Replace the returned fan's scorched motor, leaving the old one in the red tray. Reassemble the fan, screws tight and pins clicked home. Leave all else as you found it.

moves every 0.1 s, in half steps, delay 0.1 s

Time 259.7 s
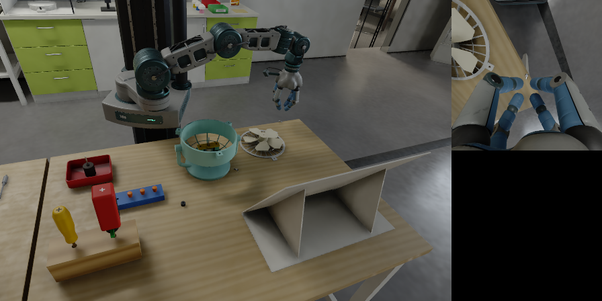C539 R574643510500600500578500563024t500479657i521500657m500521657r479500658e505573486

hold
Rt500496502i505500502m500504502r494500502
Rt500479506i523500506m500521506r473500507
Rt500458506i568500501m500546506r431500501
Rt500443500i589500484m500557500r412500483
Rt500450494i575500476m500552494r427500475
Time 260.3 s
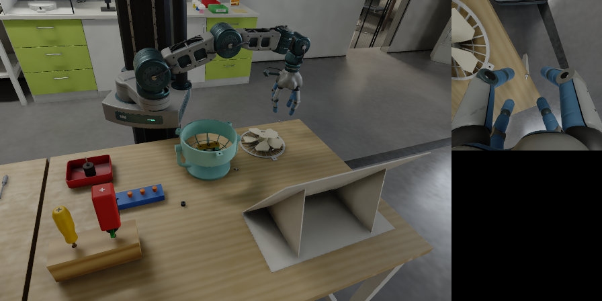C539 R574643510500600500578500563085t500447664i563500664m500551664r435500665e505573486

hold
Ri519500486
Rr493500494
hold
Ri501500499
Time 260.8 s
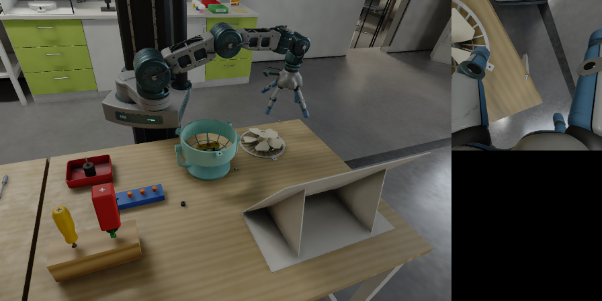C539 R574643510500600500578500563160t500407658i623500639m500593658r378500640e505573486

R500498500e501472504
Re504456507
Re504454509
Re504456511
Re505460513
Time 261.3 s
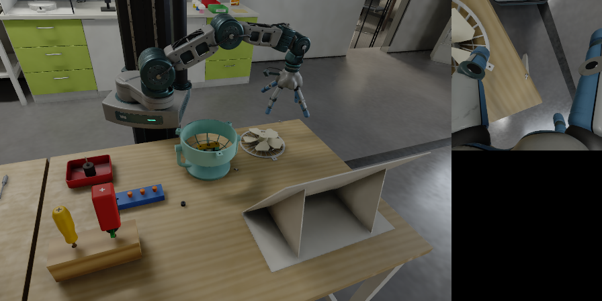C539 R574643510500600500578500563160t500407658i624500638m500593658r376500638e506566488

Re505462515
Re505464517
R498498500498502498500t500507500m500493500e504470520
R496500503500510498500t500512500m500488500e496478511
R495498505501520496500t500511500m500488500
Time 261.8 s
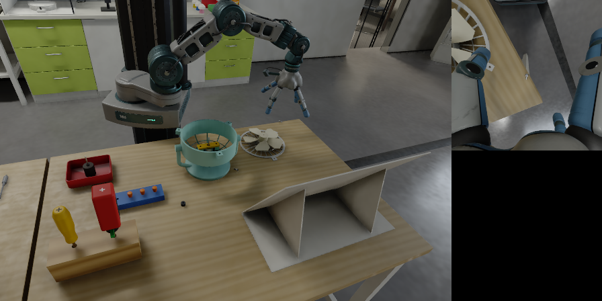C539 R573643510500600500578500562159t500411658i624500638m500589658r376500638e507556491

R493498505503530493500t500511500m500489500
R493498507503536493500t500511500m500489500
R491500508503538493500t500511500m500489500
R493500505503538493500t500511500m500489500
R491498506505536493500t500511500m500489500
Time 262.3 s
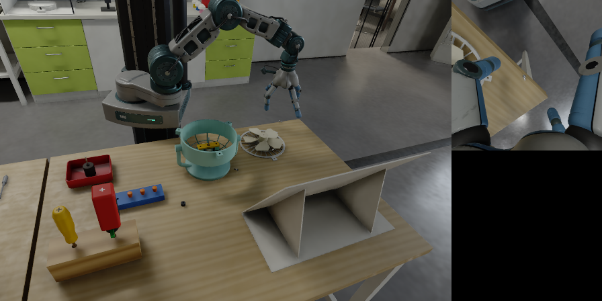C539 R572643511506600501593494536122t500430658i624500638m500571658r376500638e504552492

R491498508505536493500t500511500m500489500
R491500508505538493500t500511500m500489500
R493498507502538491500t500511500m500489500
R491498508502536491500t500512500m500489500
R491498508503536493500t500512500m500488500
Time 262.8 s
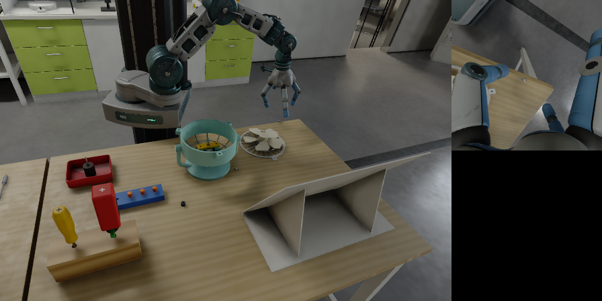C539 R570642513514599501599486502088t500448658i624500638m500555658r376500638e499549492

R491500506503538493500t500513499m500488499
R494500509505536493500t500513499m500487499
R491498508505536493500t500513500m500487500
R491500508503538493500t500512500m500488500
R493500507502538491500t500512500m500488500
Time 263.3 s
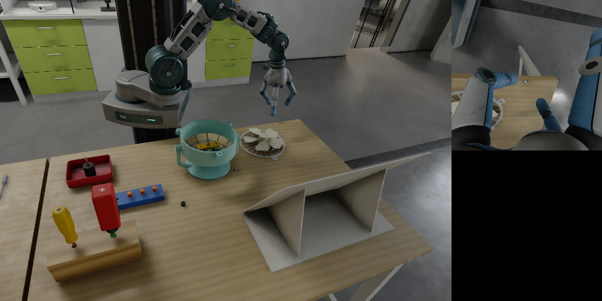C539 R568642515520598499592480467049t500468658i624500638m500537658r376500638e495546493

R491500508502536491500t500510500m500488500
R491500508503536493500t500505500m500488500
R493500507503538493500t500503499m500496499
R495502507503536493500t500511495i496500503m500486493r503500503
R495502505502536491500t500503499i499500500m500494498r501500500
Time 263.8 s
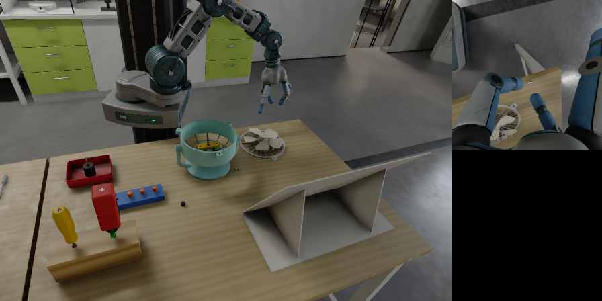C539 R567642517526596493574476437023t500480657i624500638m500522657r376500638e493544496

R495502505504538491500t500507497i496500504m500487495r503500502
R495502505505538493500t500509495i495500504m500483491r505500504
R495502505503536493500t500499501i502500499m500502501r499500499
R495504505502534491500t500491504i504500496m500511506r496500497
R493506505501530485500t500491505
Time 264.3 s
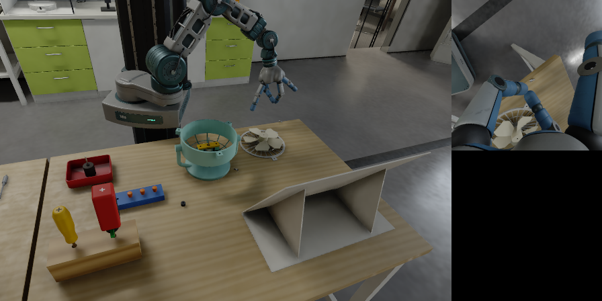C539 R566643518529595487546474415003t500488654i621500641m500509652r379500641e492544500

R493508504500522478500
R493510504498514470500
R494514501497510464500
R494518499497508462500
R496520499497508462500
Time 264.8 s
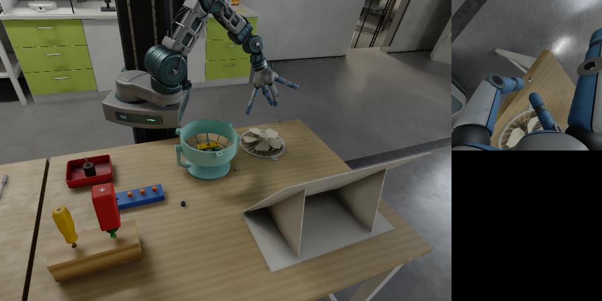C539 R565646519549585481523466409019t500481658i624500638m500519657r376500638e488544504

R498522498497508462500e491528538
R498522498497508462500
R497522494496508460500
R499522496494508460500
R499522496495508462500
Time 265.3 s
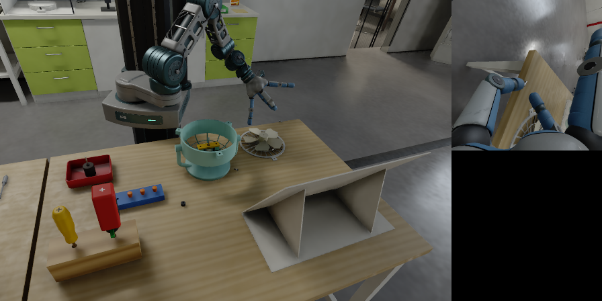C539 R565651518573563474503459409019t500481658i624500638m500519657r376500638e486551515

R499520496495506466500
R501516494497504474500
R502514491499502484500
R504514487
R504516481500502498500
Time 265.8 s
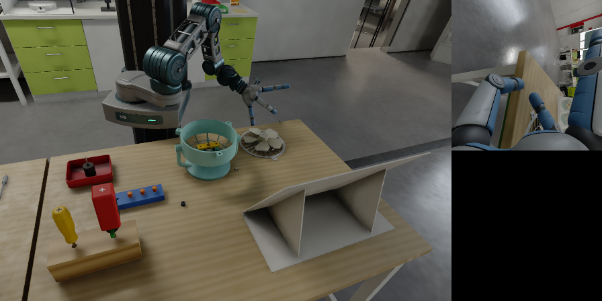C539 R566655516585544470489458410019t500481658i624500638m500519657r376500638e486566528

R508516478
R508514480
hold
hold
hold
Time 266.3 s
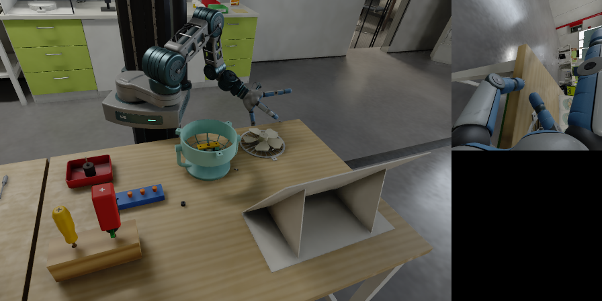C539 R567658512585543469489458410019t500481658i624500638m500519657r376500638e489570527

hold
R504504497
R507506496
R509508496
R507508496
R507508496
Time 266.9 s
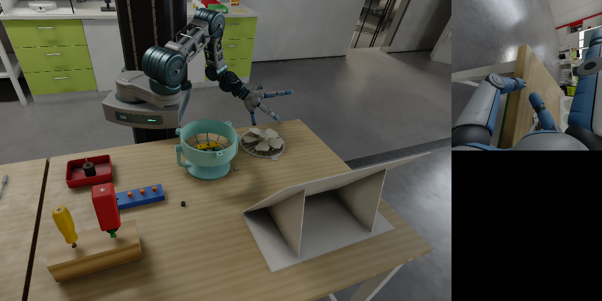C539 R569659511584543469489458410019t500481658i624500638m500519657r376500638e490571527

R508508498
R510508498
R508506498
R504504497
hold
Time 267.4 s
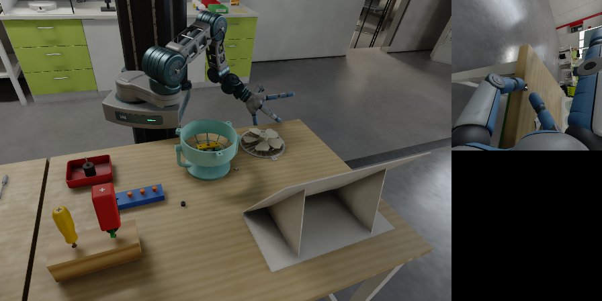C539 R571661511584543469489458410019t500481658i624500638m500519657r376500638e492573527

hold
R502500500
R504502499
R506504499
R504504499
R504504499
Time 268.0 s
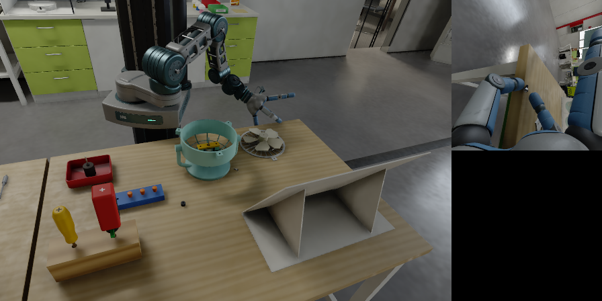C539 R572662510584543469489458410019t500481658i624500638m500519657r376500638e493574527

R504504499
hold
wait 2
Rt500505500m500496501
hold
Rt500506500m500495500
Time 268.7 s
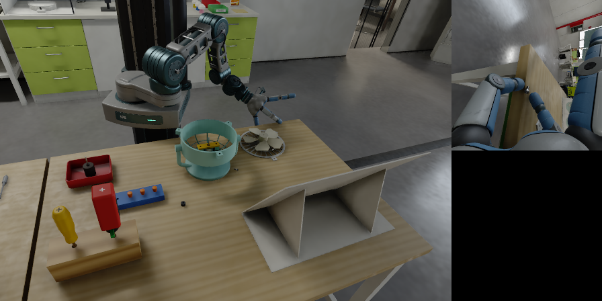C539 R572663510584543469489458410018t500482658i624500638m500518657r376500638e493575527

Rt500506500m500494500
Rt500506500m500494500
Rt500501500m500497500
Rt500503497i499500501m500495496r501500501
Rt500506496i496500504m500491494r504500504
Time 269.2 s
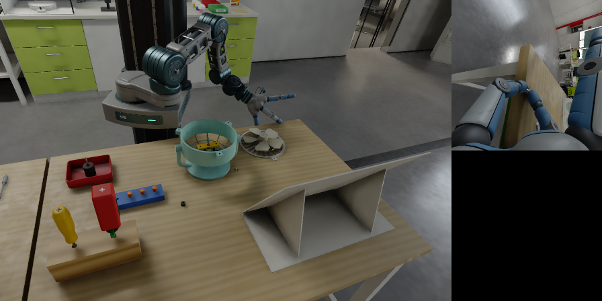C539 R572663510585543469489458410006t500488659i624500638m500513659r376500638e493575527

Ri493500506r507500506
Ri493500506r507500506
Ri493500505m500492496r507500505
Ri493500505r507500505
Ri493500505r507500505
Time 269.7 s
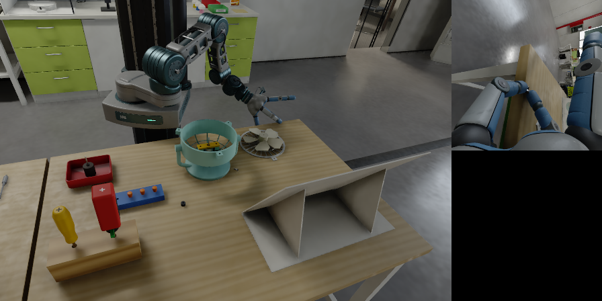C539 R572663510584543469489458410004t500489657i616500645m500512657r384500645e493575527

R500498500i493500505r507500505
R500494498i493500504r507500504
R502492498
R502492498
R502492498i496500502r504500502
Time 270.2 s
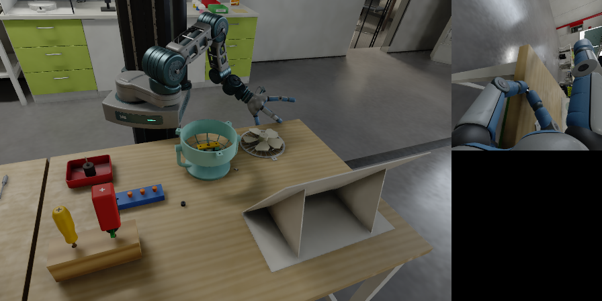C539 R572662510585543469489458410004t500489657i606500651m500512657r394500652e493574526

R500492498
R500492498
hold
hold
hold
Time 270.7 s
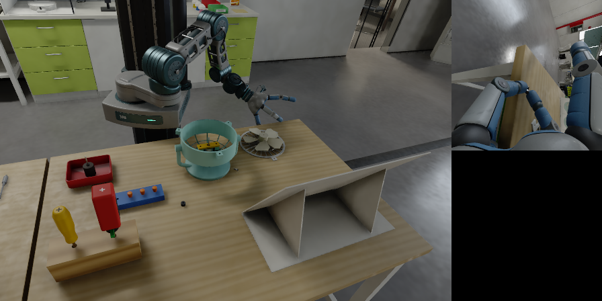C539 R573660510584543469489458410004t500489657i602500653m500512657r398500653e493572525

R500500500510504498500
R500498500520506498500
R500496500528506499500
R500496500535508499500
R500498498538508499500
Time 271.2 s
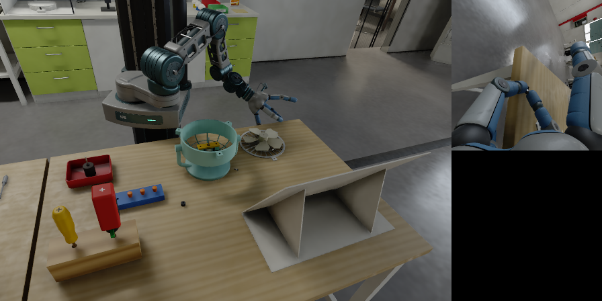C539 R573660510584547472484472405004t500489657i602500653m500512657r398500653e492570522

R500496498539508501500
R500494498532508508500
R502492498525506515500
R503490495517504525500t500504499i502500499m500494498r498500499
R503486495513502534500t500504498i503500498m500493497r497500498
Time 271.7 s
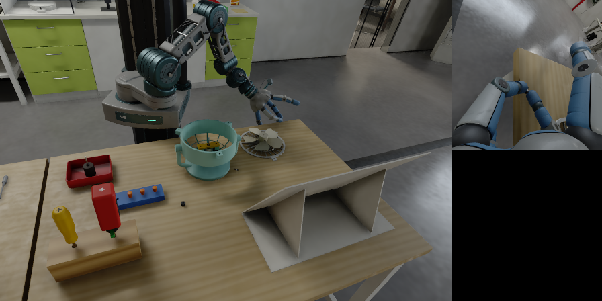C539 R573659509578559481478499403004t500489657i602500653m500512657r398500653e491561512

R504484499510500539500t500505498
R504484499510498541500i501500500m500491495r499500500
R506484497510498541500t500505497i499500501r501500501
R505482493510500539500i498500501r502500501
R505482493508498539500i498500501m500492496r502500501
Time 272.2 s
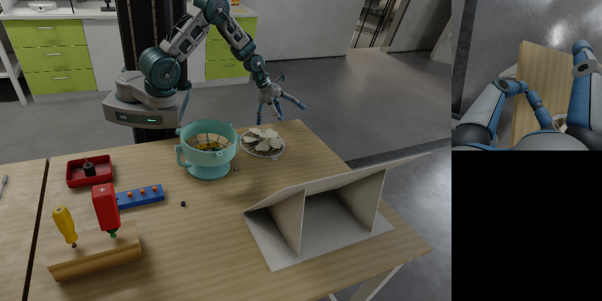C539 R573656509553584488478500403004t500489657i604500652m500512657r396500652e492551498

R506482491508494539500
R507482486505490538500
R507480482503488538500
R505478483503486538500
R507478482503488538500
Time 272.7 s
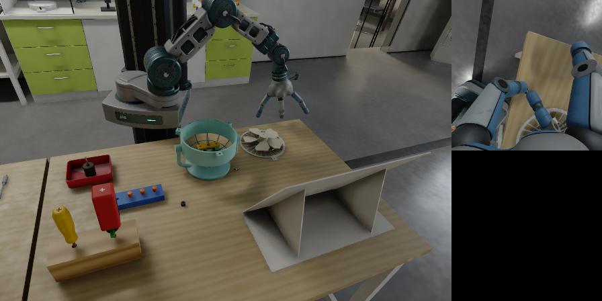C539 R574651506521598495486498401004t500489657i603500653m500512657r397500653e499551492

R506480480503488538500
R509480482503486536500
R509480482505486536500
R507480484505488536500
R506486487502490530500
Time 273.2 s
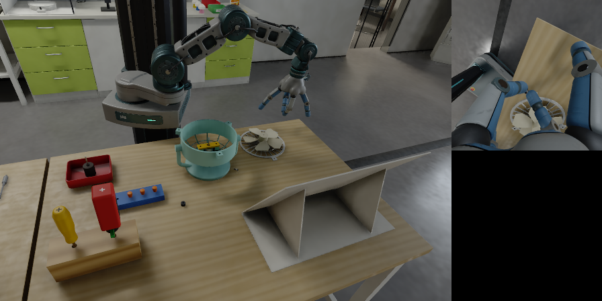C539 R575645501489599499499499400004t500489657i603500653m500512657r397500653e512560490

R502490489500494520500
R499496494500498510500
Rt500504498m500493497
Rt500503499i503500498m500495498r497500498
R500500502500500500500i505500497r495500497
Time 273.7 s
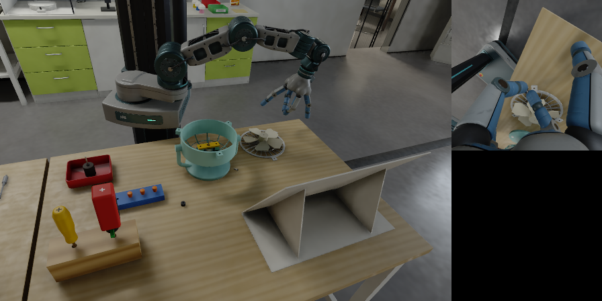C539 R575643499476597499504500400004t500489657i603500653m500512658r397500653e520568492

Ri506500497r494500496
Ri505500497r495500497
R497498496
R492492479500494502500
R484484458500488502500
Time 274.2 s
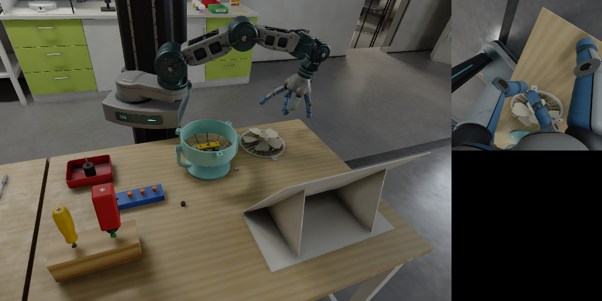C539 R574642499476597499504500400004t500489658i610500649m500512658r390500649e520568492

R474478440499482504500i502500499r498500499
R466476429499478504500
R462474420499476504500
R461470416499476506500
R459470414500476508500t500504498i499500501m500493496r501500501
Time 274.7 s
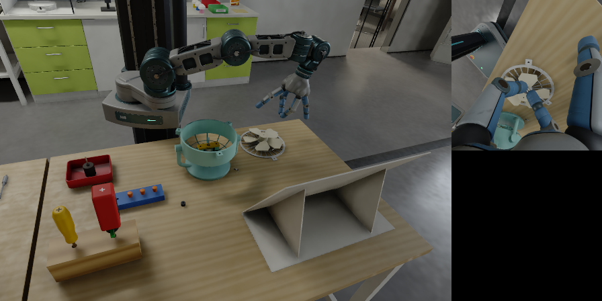C539 R567636481474596493523499403004t500489658i612500648m500512658r388500648e514575477

R456470413500476508500t500505498i497500502m500492496r503500502
R451472416501484504500r504500502
R447472419500494502500m500492496r504500502
R441472420t500505497i497500502r505500503
R442474424i496500502r505500503
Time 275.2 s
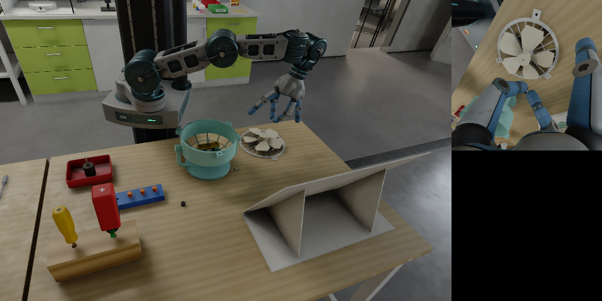C539 R554628459472595488537499407004t500489658i609500650m500512657r393500650e504572462

R440476424
R443476426
R451480438i497500502
R465486456t500504498
R481492475t500503499i501500500m500495497r499500499
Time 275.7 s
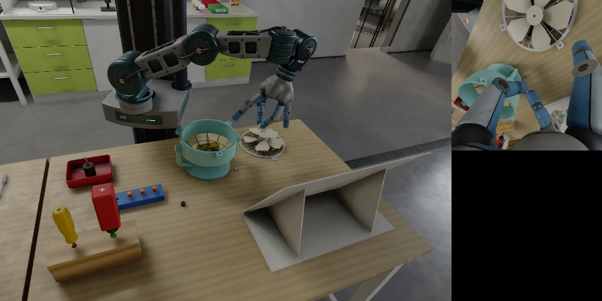C539 R540622440472595489536499407003t500490657i604500653m500512657r397500653e490566449

Ri504500498r496500498
Ri505500496r494500497
Ri505500497r494500497
Ri504500497m500495498
R483500497
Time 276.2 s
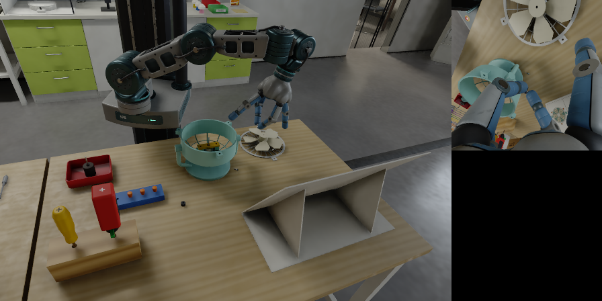C539 R538622438471595489536500407004t500489658i609500650m500512657r390500650e488565447

R460498494r498500498
R439498490
R426498488
R422500487
R418500486m500493496r501500501
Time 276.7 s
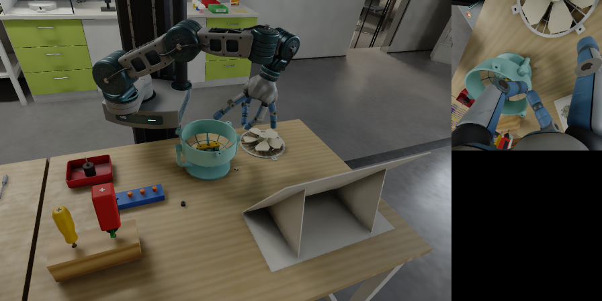C539 R525622436472595488536499407004t500489658i611500648m500513658r388500648e477563445

R422500487t500504498i498500501m500492496r503500502
R426502488t500505498i497500502m500491496r504500503
R443516491t500505497i495500503r505500503
R462534493i495500503r505500503
R481542496t500504498i496500503m500493497r504500502
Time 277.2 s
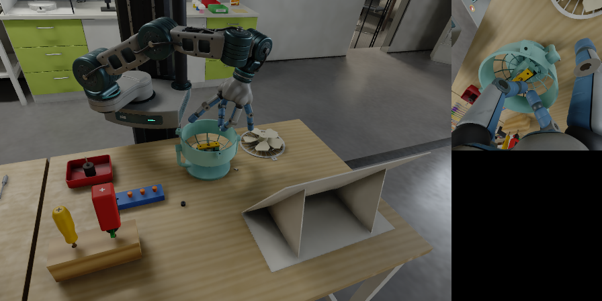C539 R507624433472595488536499407003t500490657i607500651m500512657r393500651e461562443

R491540496502500500500t500503499i499500501m500495497r501500501
R495532497i503500498r498500499
R498528498i504500497r496500497
R498518500i505500497r496500497
R500508500m500495498r496500498
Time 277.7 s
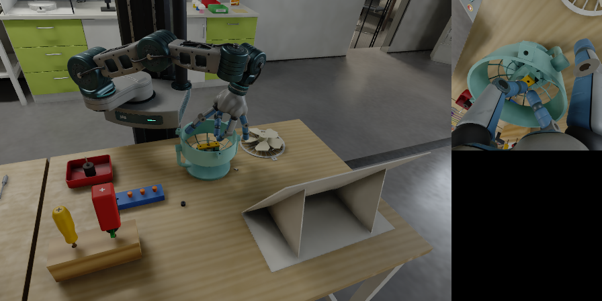C539 R505633432472595489536500407004t500489658i608500650m500512657r392500650e459571443

hold
R500500500
Ri501500499r498500498
R498502500r496500497
R500508500
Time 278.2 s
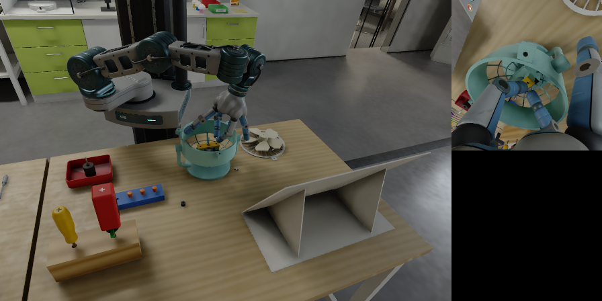C539 R505634432472595489536500407004t500489658i611500649m500512658r388500648e459571443

R500510502r501500500
R500510502r501500500
R498508500
Rm500494497r501500501
R500500500500502500500
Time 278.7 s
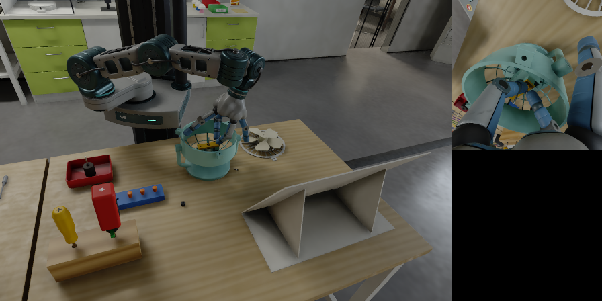C539 R505636433472595489536500407004t500489658i611500648m500512658r387500647e459574443

hold
hold
R500502500
R500504500
R500504500
R500504500
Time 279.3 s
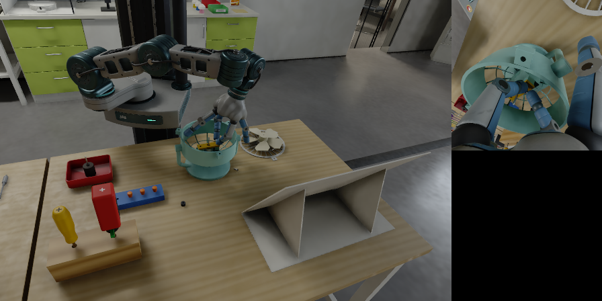C539 R505636433472595489536500407004t500489658i611500648m500512658r388500648e460574443

R500504500
R500506500
hold
hold
hold
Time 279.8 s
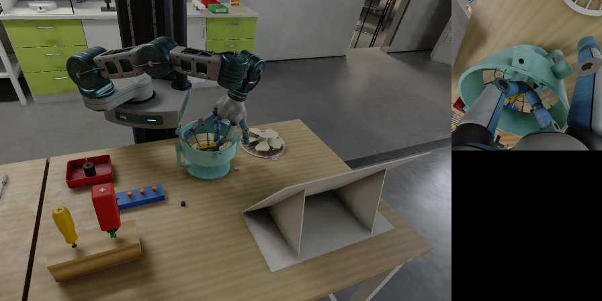C539 R505638433472595489536500407004t500489658i611500648m500512658r388500648e460575442

R500502500
hold
R500502500
hold
hold
Rt500501499m500497499
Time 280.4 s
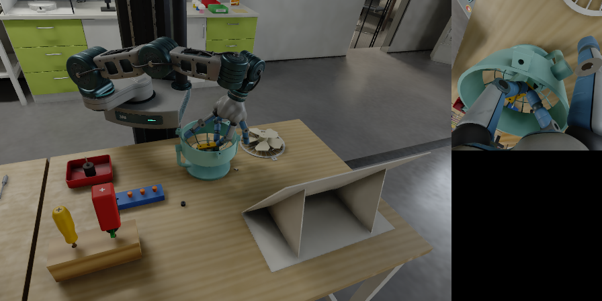C539 R505638433472595489536500407003t500489658i611500648m500512657r388500648e460575442

Rt500499500m500500501
Rt500498500m500502500
Rt500496500m500505500
hold
Rt500497500
